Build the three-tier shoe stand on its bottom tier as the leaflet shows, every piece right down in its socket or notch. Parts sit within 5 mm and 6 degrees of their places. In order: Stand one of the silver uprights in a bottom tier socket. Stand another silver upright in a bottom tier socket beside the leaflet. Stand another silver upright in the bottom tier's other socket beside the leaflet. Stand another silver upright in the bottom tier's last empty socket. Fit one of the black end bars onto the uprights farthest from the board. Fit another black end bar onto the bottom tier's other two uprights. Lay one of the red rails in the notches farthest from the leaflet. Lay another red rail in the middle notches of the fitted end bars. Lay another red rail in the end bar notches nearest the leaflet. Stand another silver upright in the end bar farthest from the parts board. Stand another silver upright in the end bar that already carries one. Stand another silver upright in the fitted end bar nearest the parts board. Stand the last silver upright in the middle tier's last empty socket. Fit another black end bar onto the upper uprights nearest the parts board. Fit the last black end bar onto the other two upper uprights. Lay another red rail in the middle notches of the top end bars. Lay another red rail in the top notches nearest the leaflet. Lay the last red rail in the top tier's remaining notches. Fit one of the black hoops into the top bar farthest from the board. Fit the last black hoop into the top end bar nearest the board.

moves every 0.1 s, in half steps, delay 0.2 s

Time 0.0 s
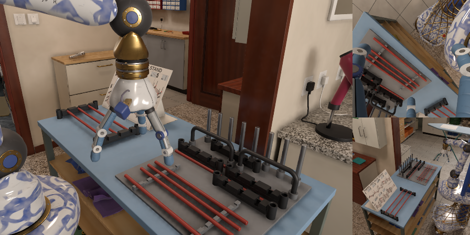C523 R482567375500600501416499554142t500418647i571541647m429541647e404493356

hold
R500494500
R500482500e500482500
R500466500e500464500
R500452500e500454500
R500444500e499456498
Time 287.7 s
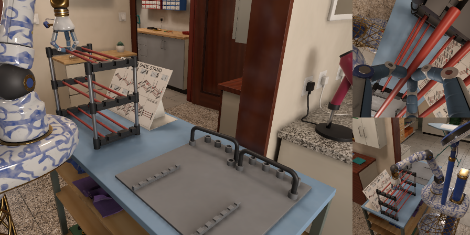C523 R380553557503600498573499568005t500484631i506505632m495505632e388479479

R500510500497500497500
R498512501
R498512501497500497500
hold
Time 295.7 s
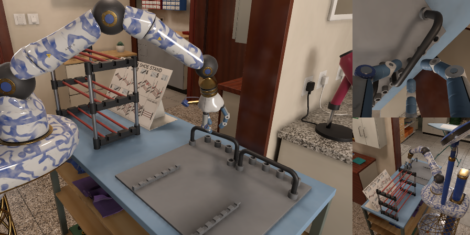C523 R538605486519594527556467576038t500473646i523513646m477513647e455510453

hold
R508516516502502499500
R514534529504502499500
R516540526
R510534516
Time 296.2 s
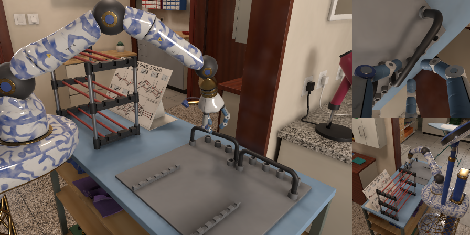C523 R539606487520594527556466575038t500473646i523513646m477513647e456511453

R505520507
hold
hold
Rt500502500i498499500m503499500
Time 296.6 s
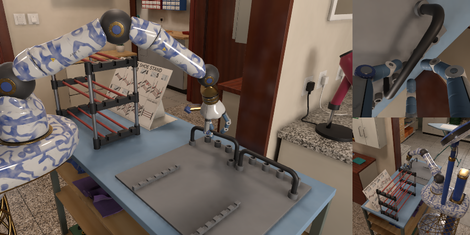C523 R541613491520594528557465575038t500473646i523513646m477513647e459517455

Rt500504500i496498500m505497500
hold
Rt500504500i496498500m505497500
Rt500504500i496498500m505497500
Rt500504500i496498500m505497500
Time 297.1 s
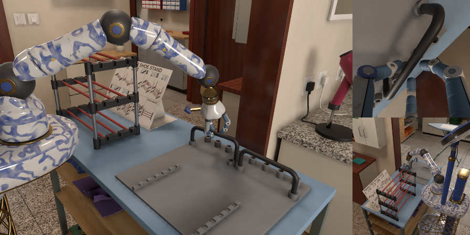C523 R541613491520594528557465575031t500476646i521512647m480511647e459517455

Rt500504500i496497500m505497500
Rt500499500i496497500m505497499
Ri496497500m506496499
Ri501500500m506496499
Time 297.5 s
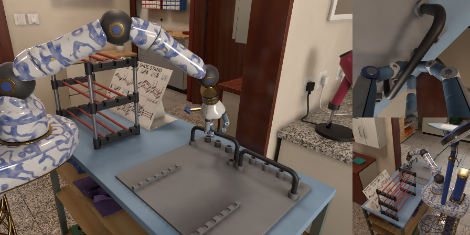C523 R541613491520594528557465575022t500480647i517510647m485509647e459517455

hold
Ri502501500m505496500
Rm505496499
Rm506496499
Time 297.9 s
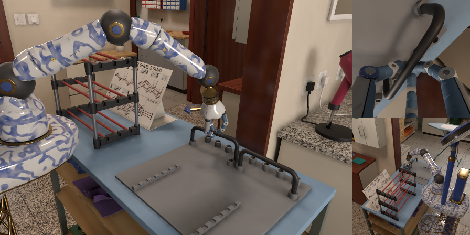C523 R541613491520594528557465575019t500477647i515509647m490507647e459517455

Rt500503499i496498498m505496497
Rt500508497i490494495m510493493
Rt500513495i484491492m515489489
Rt500514494i486492492m515489489
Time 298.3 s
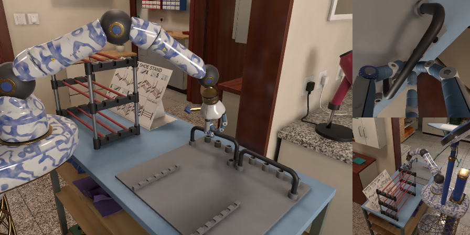C523 R541613491520594528557465575018t500477647i516509647m493506648e459517455

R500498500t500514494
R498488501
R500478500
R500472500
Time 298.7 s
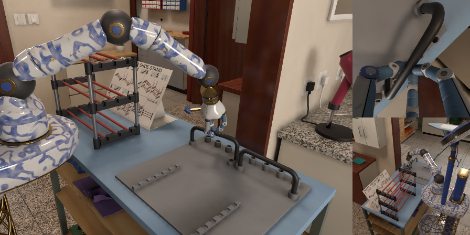C523 R541613491520594528557465575009t500479646i508505643m497505645e459517455

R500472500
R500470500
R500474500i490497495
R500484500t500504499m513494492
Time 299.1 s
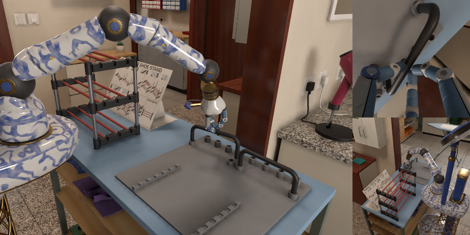C523 R541608491520594528557465575000t500487643i508502642m497501644e458514455

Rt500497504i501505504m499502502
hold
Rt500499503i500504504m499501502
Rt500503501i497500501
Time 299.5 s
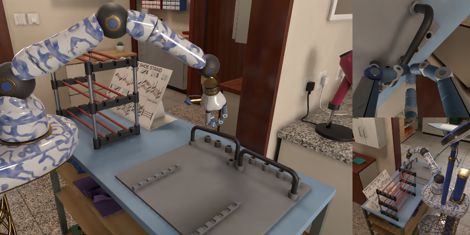C523 R541605491520594528557465575000t500488644i509501643m497501645e457513455

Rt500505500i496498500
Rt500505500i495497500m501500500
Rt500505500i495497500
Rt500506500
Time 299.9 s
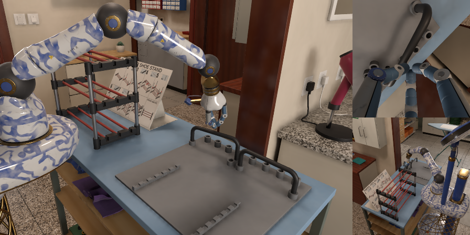C523 R541605491520594528557465575002t500488647i509505647m495502647e457513455

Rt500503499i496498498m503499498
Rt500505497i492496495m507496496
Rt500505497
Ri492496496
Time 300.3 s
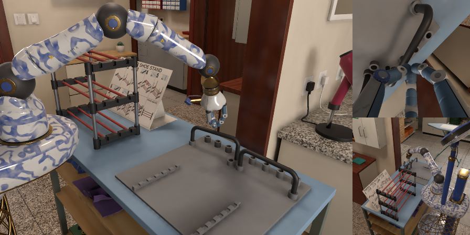C523 R541605491520594528557465575000t500492648i507504649m494504648e457513455

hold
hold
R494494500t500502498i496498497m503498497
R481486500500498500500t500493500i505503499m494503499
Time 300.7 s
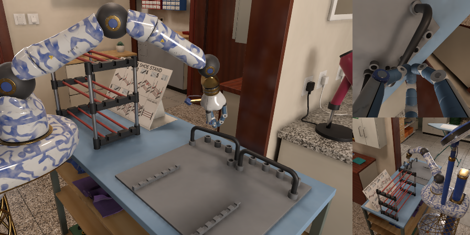C523 R541605491520594528557465575000t500492647i507503648m495503648e457513455

R475490502500496500500t500484500i515509499m484509499
R478504503499494503500t500483500i517510499m482510500
R487512505i513508500
Rm493504500
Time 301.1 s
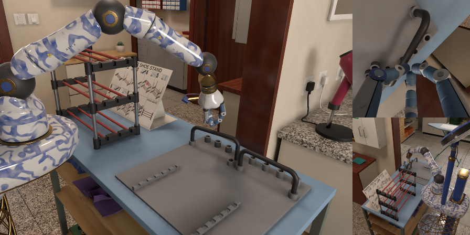C523 R538603492520594529555465575010t500485647i511506647m490506646e455509455

Rt500498500
hold
hold
R503512503496500501500
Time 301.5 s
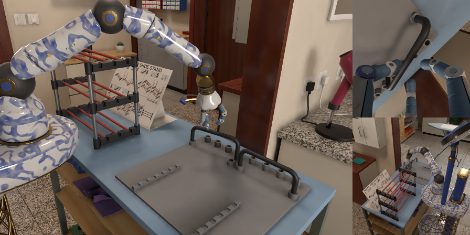C523 R536605492519594529555466577038t500473647i523513647m477513646e455510455

R508532510492498503500
R511542513493500505500
R510540511496500501500
R504526505
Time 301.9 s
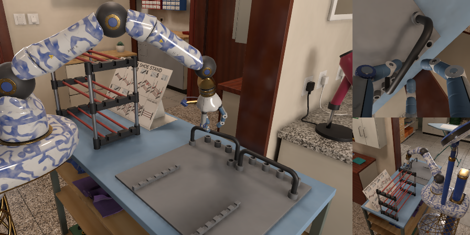C523 R537609493517595526555469578038t500473647i524513647m476513646e456512457

hold
R500500500500500500500
Rt500501500i499500500
R500500500t500505500i495498500m504498500
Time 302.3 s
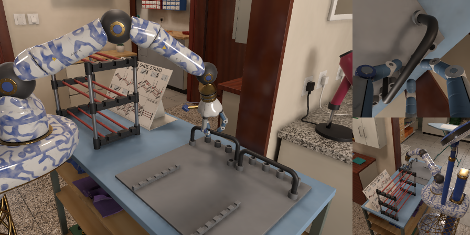C523 R538614494517595525555470578038t500473647i524513647m476513646e458517459

hold
Rt500505500i495497500m504498500
Rt500505500i495497500m504498500
Rt500505500i496497500m504498500
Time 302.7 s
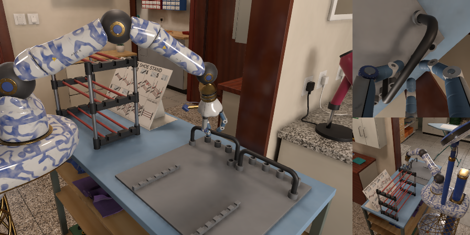C523 R538614494516596525555470578031t500477647i520512647m479512646e458517459

Rt500505500i495497500m504498500
Rt500500499i495497499m504498500
Ri494496499m499500500
Rt500500499i494496499m499500500
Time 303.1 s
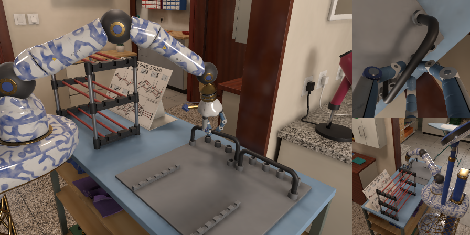C523 R538614494516595525555470578023t500481647i516510648m483511647e458517459

Ri495496500
Ri498498498m502499499
Rt500508497i493494495m509494496
Rt500513494i487491490m516491492
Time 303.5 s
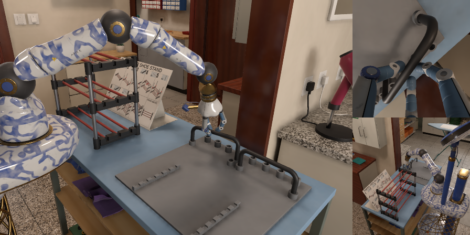C523 R538614494516595525555470578021t500479647i512508648m483510647e458517459

Rt500515493i485489490m516490491
Rt500515493i488489492m510492494
Ri489490492m509492494
hold
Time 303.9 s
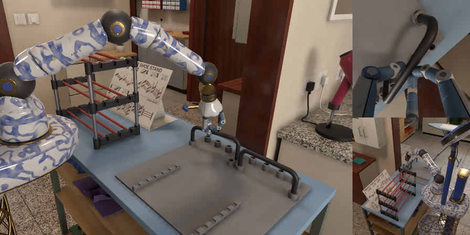C523 R538614494516595525555470578010t500480646i505507644m493507643e458517459

hold
R500498500
R500494500
R500490500
R500488500
R500488500
R500488500
R500488500
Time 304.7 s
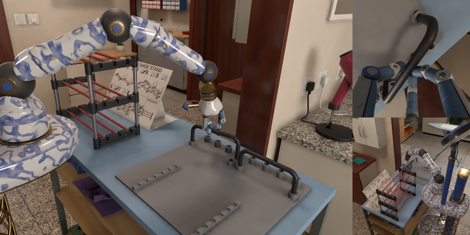C523 R538612494516595525555470578010t500480646i505507644m493507643e458516459

R500486500
R500486500
R500486500
R500488500
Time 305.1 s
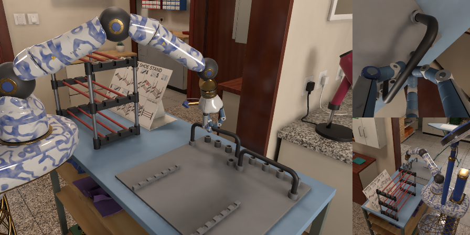C523 R538610494516596525555470578009t500480646i505507644m493507643e457515459

R500488500
R500490500
R500490500
R500490500
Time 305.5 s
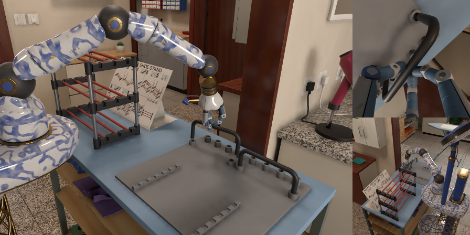C523 R538607495516595525555470578009t500480646i505507644m493507643e457514459

hold
hold
hold
R498474501
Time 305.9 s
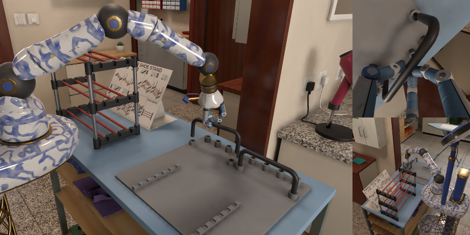C523 R538606495516596525555470578009t500480646i505507644m493507643e456513459

R493446505
R483418512
R472406523
R461404533
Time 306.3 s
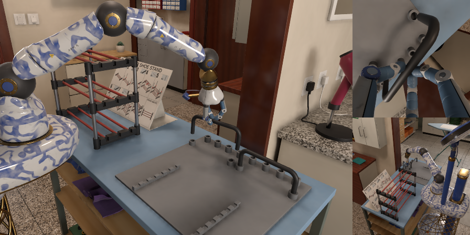C523 R538600495517595525555470578009t500480646i505507644m493507643e455511458

R450408539
R442414546
R435418550
R431424556
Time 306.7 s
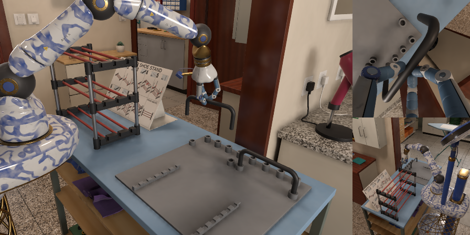C523 R530581501517595525555470578009t500480646i505507644m493507643e446499460

R427430557
R427436557501498502500
R426438560500494500500
R422440561498490501500
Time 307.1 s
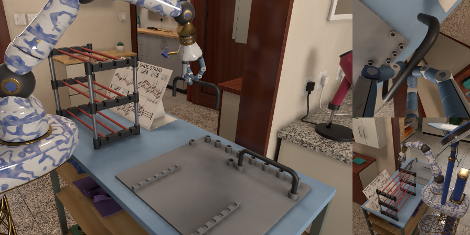C523 R516565512517595524554470578009t500480646i505507644m493507643e433489463

R422442561498486501500
R421444559497484503500
R421446559499484503500
R417448561498484501500
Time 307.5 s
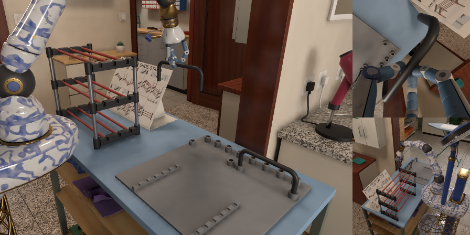C523 R499553524516596525549471582009t500480646i505507644m493507643e422483464

R419448558498482501500
R417450559498480501500
R417452559498480501500
R414454557496478501500
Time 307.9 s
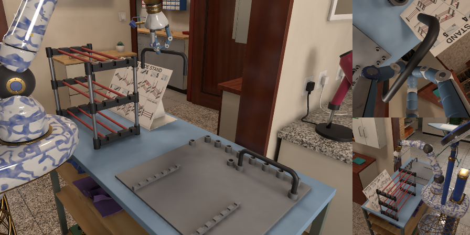C523 R482542536512596525539472588009t500480646i505507644m493507643e415480466

R413454556497476503500
R412456556499476503500
R411460554498476501500
R408462553498474501500
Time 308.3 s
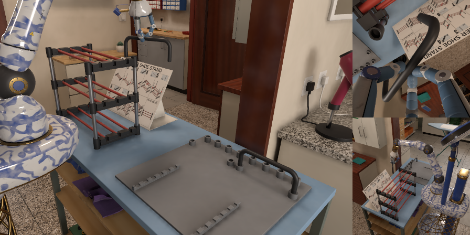C523 R464532548508597524525475593009t500480646i505507643m493507643e410479468

R404464553499472503500
R403468549501470502500
R402472547500470500500
R399474546500468500500
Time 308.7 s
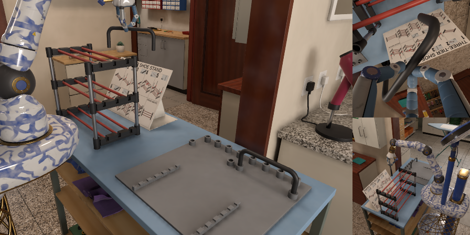C523 R444524559503597524507476597009t500480646i505507643m493507643e407479473

R399480546501468502500
R398484542501468502500
R396490541501468502500
R393496539503470501500
